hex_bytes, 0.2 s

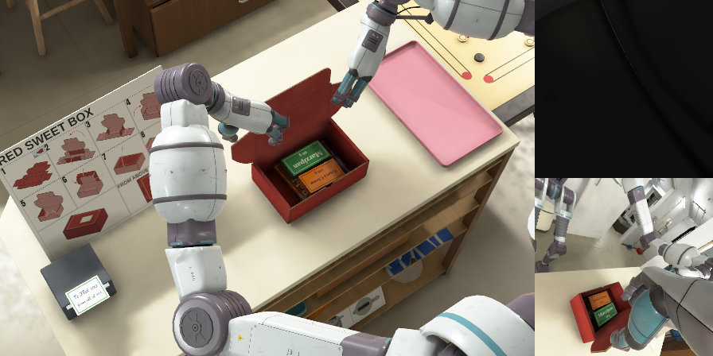R 200 1391 1061, -25 97 4, -39 -7 -92, 66, tips 21 15 154, 30 101 154, 6 101 155. L -19 1380 918, 6 97 24, -100 6 2, 65, tips 22 -16 153, 30 -101 154, 6 -101 154. Base. Camera 1627, 1 86 51, 100 -1 0

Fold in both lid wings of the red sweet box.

77A7658157DA80470772980080080080080080080080080076E82888B8068248A773D800800800800800800800800800800800800
